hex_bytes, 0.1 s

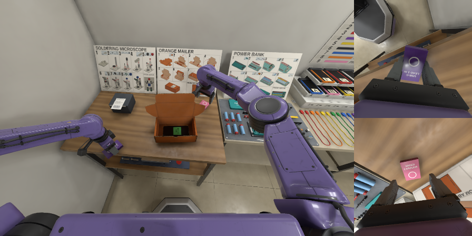R 174 541 588, 15 96 22, -78 -2 62, 83. L -333 602 274, 0 100 -1, -77 0 64, 48. Base. Head 0 52. Camera 1436, 0 78 62, 100 0 0

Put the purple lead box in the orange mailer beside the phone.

8008008008008008001F08007FF7E88008008009DA800800800800800
